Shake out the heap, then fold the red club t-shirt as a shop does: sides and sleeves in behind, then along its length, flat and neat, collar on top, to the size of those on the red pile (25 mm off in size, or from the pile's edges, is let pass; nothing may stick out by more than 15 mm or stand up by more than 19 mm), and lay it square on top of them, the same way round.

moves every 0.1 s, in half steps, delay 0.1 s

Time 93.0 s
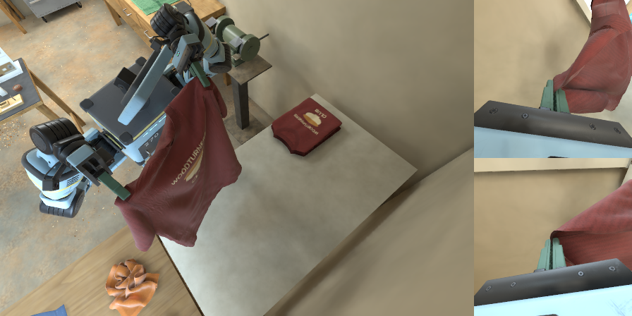C561 R431627288575533443467594511003e349674306 L467628370547545424443581513003e468665449

R499502426495504504500 L458502444489506526500e479496466
R497502427494504505500 L458502444489508526500
R499502428494504505500 L459502446491508524500
R497500427495504504500 L461502445491506524500
R499502426496504505500 L458502444491506524500
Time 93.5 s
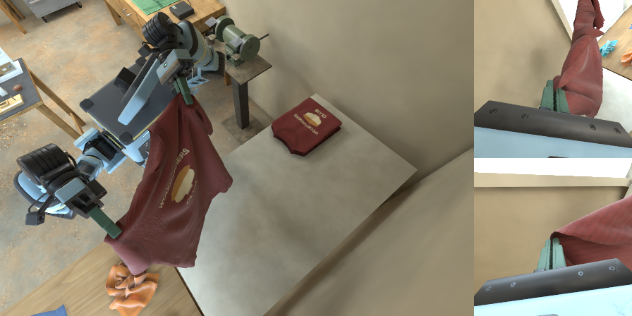C561 R430628267572534439463593508003e349675306 L455629355531548418426566510003e462664438

R497500427495504506500 L458500444491508524500
R499500428494504505500 L458500444491508524500
R497500427495504504500 L458500444489506526500
R499502428495504504500 L459502446491506524500
R497500442495504504500 L467500457492506519500
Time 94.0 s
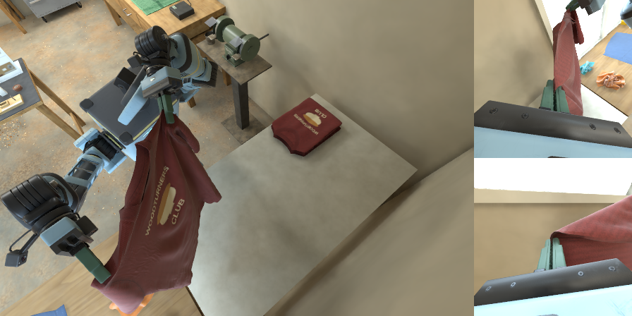C561 R430629247568535436459591506003e354671309 L444629339515547413413548511003e454666428

R497498460 L477498470492504513500
R500498480498502501500 L488498487496502508500
R501500494498502501500
hold
hold
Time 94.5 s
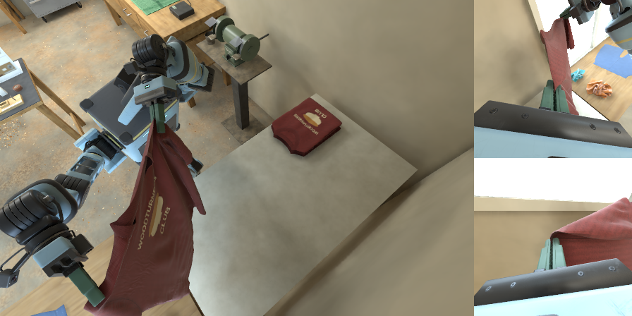C561 R429629242566535434458590505003e356669312 L440629335510545411410542511003e452667426

hold
hold
B499499501
B498497503
B496494505
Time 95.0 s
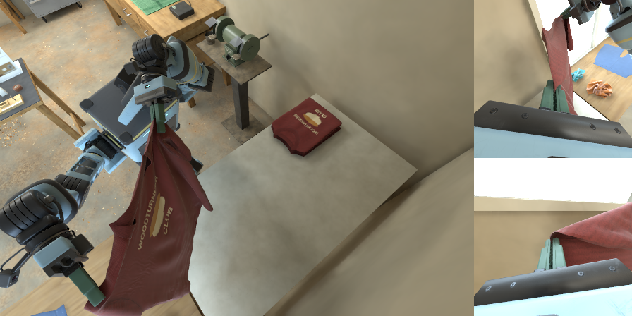C561 R430629242567535434458590505003e356669311 L440629335510545411410542511003e452667426

B495491507
B493489509
B492486511
B490484512
B489482514
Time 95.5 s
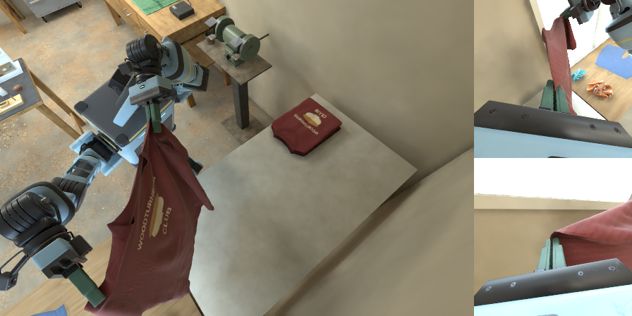C561 R430629242569535437457590504003e353669308 L437629335514545412410542508003e445667426

B488480516
B486477519
B485475520
B484473521
B483471523
